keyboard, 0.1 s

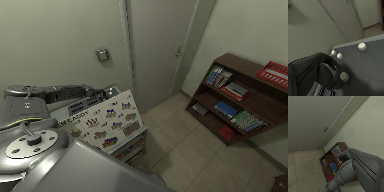R 428 111 253, 0 100 0, 39 0 92, 81, tips 13 -10 103, 18 89 104, 3 90 105, -11 90 102, -24 88 86. L -351 626 532, 0 100 0, -18 0 -98, 35, tips 12 -16 104, 20 -63 105, 5 -63 106, -8 -34 55, -18 -33 50. Base. Head 23 49. Camera 678, 0 75 66, 100 0 0

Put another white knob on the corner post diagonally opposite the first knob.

L> x1
